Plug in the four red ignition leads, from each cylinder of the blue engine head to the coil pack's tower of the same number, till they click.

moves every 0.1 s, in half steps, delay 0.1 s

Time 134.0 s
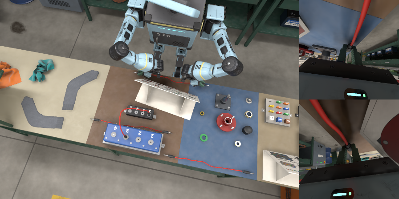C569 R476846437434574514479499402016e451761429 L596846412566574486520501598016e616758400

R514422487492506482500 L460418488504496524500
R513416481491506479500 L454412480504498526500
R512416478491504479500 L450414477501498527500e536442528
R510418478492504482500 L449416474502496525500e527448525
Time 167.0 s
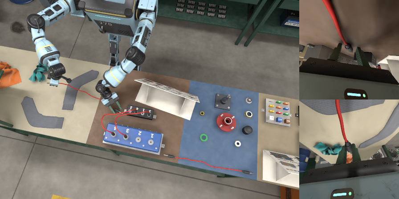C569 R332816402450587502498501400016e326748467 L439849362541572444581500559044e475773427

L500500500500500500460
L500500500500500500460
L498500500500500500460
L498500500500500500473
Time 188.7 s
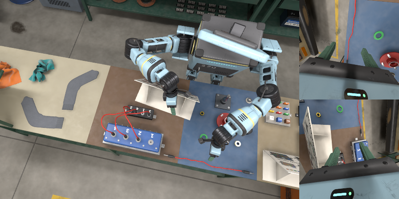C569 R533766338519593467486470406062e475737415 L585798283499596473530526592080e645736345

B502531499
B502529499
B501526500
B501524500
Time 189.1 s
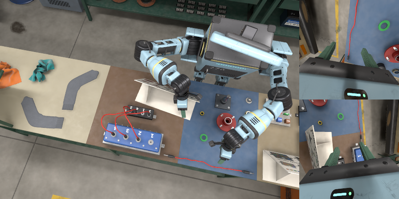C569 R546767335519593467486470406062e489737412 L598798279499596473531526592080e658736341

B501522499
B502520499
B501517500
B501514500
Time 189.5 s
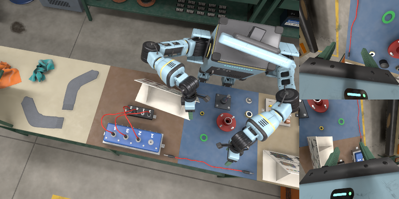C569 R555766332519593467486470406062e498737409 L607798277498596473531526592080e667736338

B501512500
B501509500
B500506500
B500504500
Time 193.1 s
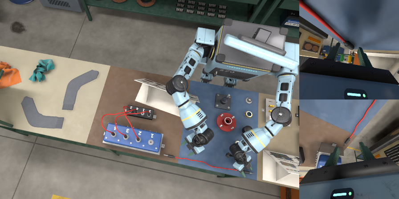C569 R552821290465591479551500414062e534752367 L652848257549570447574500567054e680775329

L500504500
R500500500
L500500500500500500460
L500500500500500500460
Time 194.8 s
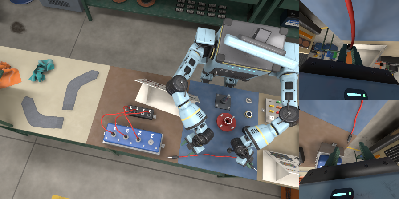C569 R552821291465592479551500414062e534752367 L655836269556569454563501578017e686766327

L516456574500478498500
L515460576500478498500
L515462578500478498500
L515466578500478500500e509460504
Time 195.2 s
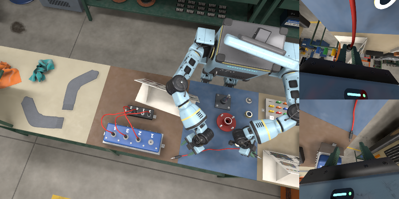C569 R552821291465592479551500414062e534752367 L658826285562569463550500586017e692758327

L516468581502478500500e502442509
L514468582502478499500e495438513
L514472582502478499500e492442514
L514476574500480500500e499456512
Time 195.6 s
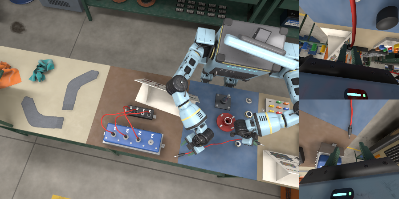C569 R552821291465592480551500414062e534752367 L661818303567569474536500593017e693747329

L512482565500484500500e499466510
L508484550502486500500e491466512
L506490534502490499500e496474509
L502494517
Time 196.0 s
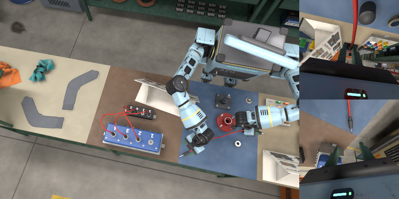C569 R552821291465592480551500414062e534752367 L664814317570569482525500597017e692738332

hold
L500500500
hold
Re504492499
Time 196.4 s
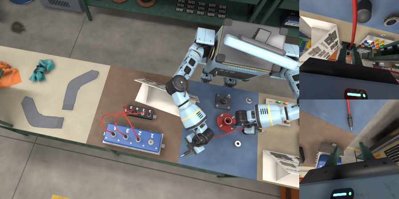C569 R552821290465591479551500414062e534752367 L664813319571569483523500597017e692737332

Re513476497
Re517466498
Re521464497
Re524466496
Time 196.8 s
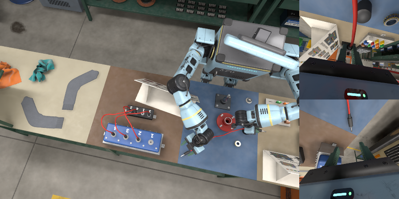C569 R552821290465591479551500414062e536748367 L664813319571569483523500597017e692737332

Re523466498
Re528466497
Re531462500
hold
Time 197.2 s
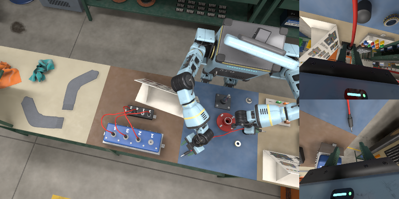C569 R552821291465592479551500414062e542741366 L664814319571569483523500597017e692737332

R500500500
hold
hold
hold
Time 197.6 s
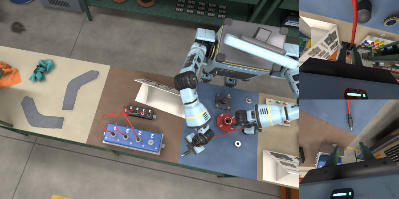C569 R552821290465592479551500414062e544738366 L664813319571569483523500597017e692737332

R516504494500496502474
R531514485500494502500e509524488
R531530485500494500500e507540481
R519542490500496500500e497546487
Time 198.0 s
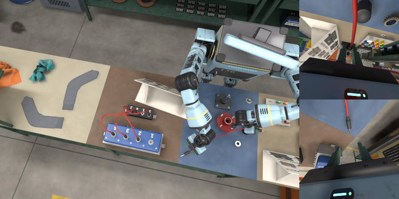C569 R555822289465591478553500415045e545740365 L664813319571569483523500597017e692737332

R510548494e495548488
R502552499e492550492
R500556500e491552494
R500552500e491550496
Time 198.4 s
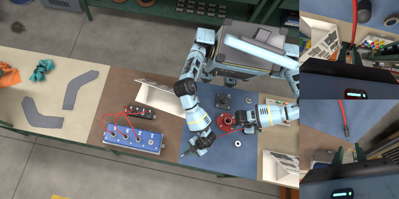C569 R558833288465591478554500416036e544751362 L664813319571569483523500597017e692737332

R500556502e493552496
R500550500e497548497
R500540500
R500534502
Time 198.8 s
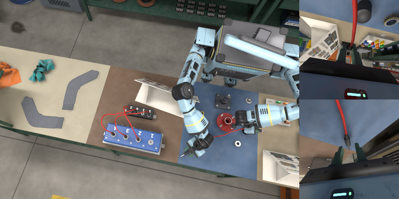C569 R558844287465591478554500416036e543762361 L664813319571569483523500597017e692737332

R500520500
R500512500
hold
hold
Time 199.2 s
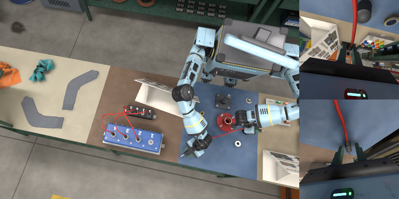C569 R557849288465591478554500416036e544765361 L664813319571569483523500597017e692737332

R500500498500500500464
hold
hold
hold
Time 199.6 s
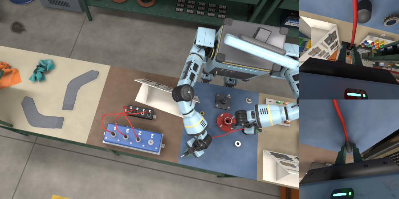C569 R557849287465591478554500416018e544766361 L664813319571569483523500597017e692737332

hold
hold
R501472502500502494500 L494486500500498508500
R503442503499506487500 L486474498500496516500
R507414506499512481500 L485464496500494525500
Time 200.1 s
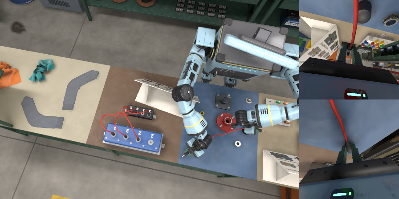C569 R558847288467592478554499416017e543764361 L663812319569570484523500597017e693736332

R512404511500516475500e465450522 L486464490501494529500
R515400512499518471500e464448528 L489462487500492531500
R518404517498520468500e461458529 L492466483500492531500
R520412520498520467500e461466531 L492466482501494529500
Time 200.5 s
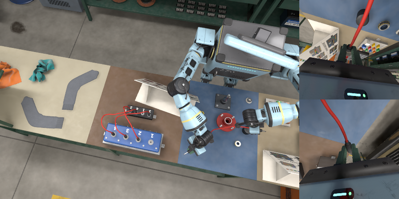C569 R560827290481596480543490411017e535754366 L660804317554583487517504598017e702732334

R521424522500520467500e465474530 L494470482501494529500
R523426522498520467500e465478532 L495468478498492531500
R525434523498520467500e464484534 L497470479498492531500
R525440525498520467500e467488531 L498470477501494529500
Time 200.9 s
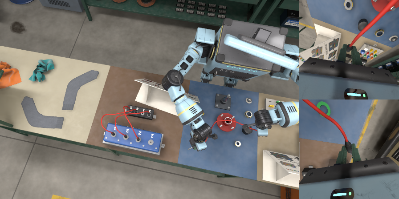C569 R565809294502598479525479406017e527747373 L659797313534593489511508599017e714730336

R525444525498520467500 L498470477501494529500
R525444525498520467500 L498470477500494531500
R527450525498518467500 L500472477500494531500
R527450525498518468500 L500470475500492531500
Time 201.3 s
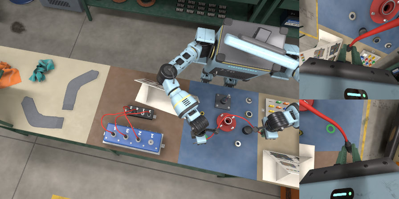C569 R570796300523594476504474404017e519745380 L659791308513599490504509599017e725731338

R527454525498520468500 L500472475501492529500
R526456527498520467500e470498538 L501472473501494529500
R526458527498518467500 L501470473500494531500e536514511
R526460527498518467500 L501470473498492531500e536512513
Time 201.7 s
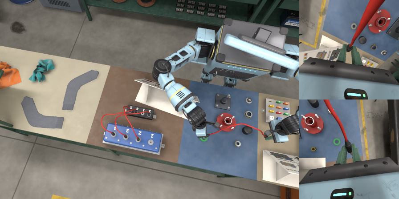C569 R576786306541586469484474405017e513745388 L659784302490599491497509600017e734735341

R528458528498520467500 L501468473498494531500e530510512
R526466529498520467500 L503474474501494529500
R526462529496518468500 L503468472500492531500
R526464529498518468500 L503468472500492531500
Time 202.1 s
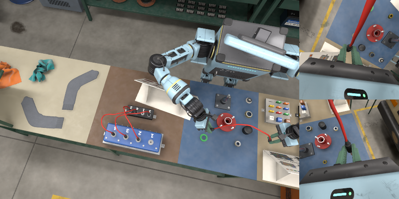C569 R582777312556573461463479409017e507746396 L659778296468594489490508599017e741738343

R526464527498520467500 L503470472501494529500
R526466529498520467500 L503470472501494529500
R524468529498518467500 L503470472498494531500
R522472526497516470500 L505472474499494529500
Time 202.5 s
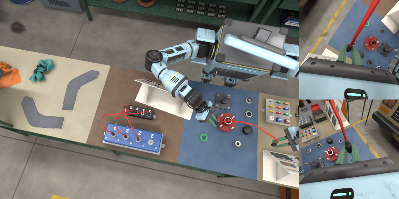C569 R587770319565557450446489417017e502748404 L660771290449585488483504599017e746742345

R519476523496514474500 L505476479500494523500
R514482518499510481500 L503480482500496516500
R510488511499508487500 L501488488501496513500
R505494505500504494500 L501494494
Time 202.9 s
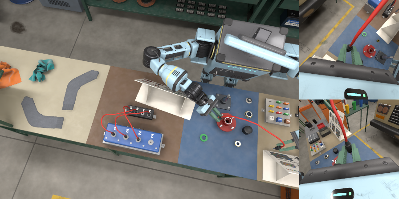C569 R592764324569543442436499423017e500749410 L661765285435574485479501598017e749746346

Re500494502 L500498498500500502500
hold
hold
hold
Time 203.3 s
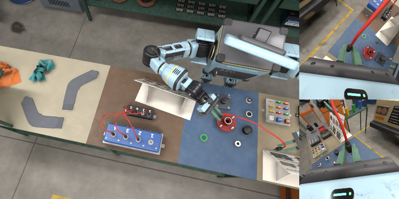C569 R592764324569541441435501424017e500748411 L661765284433572485478501598017e750747346

B500499500
B500496500
B500493500
B500491500
B500488500
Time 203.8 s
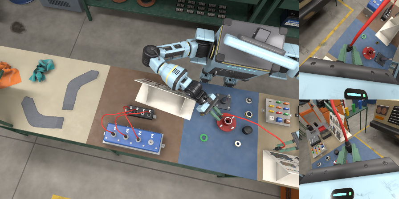C569 R591764325569542441435501424017e498748411 L660765285433572485478500598017e748747346

B500485499
B500483499
B500480500
B500478500
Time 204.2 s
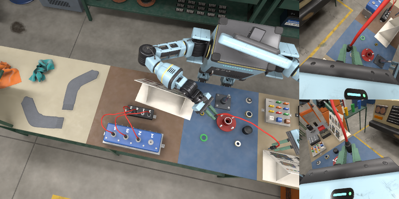C569 R585764326569542441435501424017e492748413 L653765286433573485478501598017e742747348

B500476499
B500474499
B500471500
B500470500
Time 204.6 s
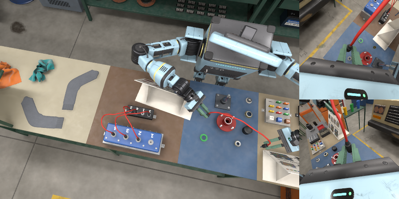C569 R574764328569542441435501424017e482748415 L643765288433573485478501598017e731747350

B500468499
B500467499
B500465499
B500464499
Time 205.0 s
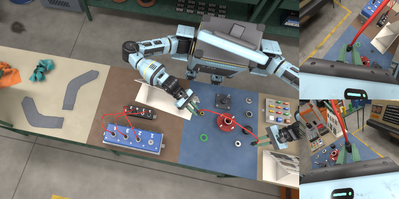C569 R560764332569542441434501425017e468748418 L629765291433573485479501598017e718747353

B500463499
B500462499
B500461499
B500461499
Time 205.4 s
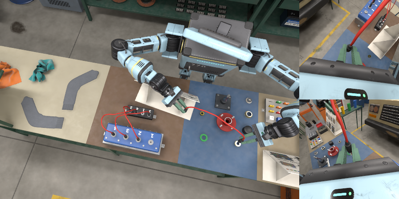C569 R544764335569542440434501425017e452748422 L612765295433573485479501598017e702747356

B500461499
B500461499
B500461500
B500461500
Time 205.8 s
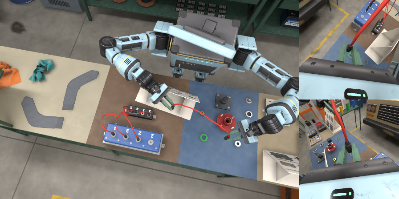C569 R527764339568542440434501425017e435748427 L595765299433573485479501598017e684747360

B500461499
B500462499
B500463499
B500464499
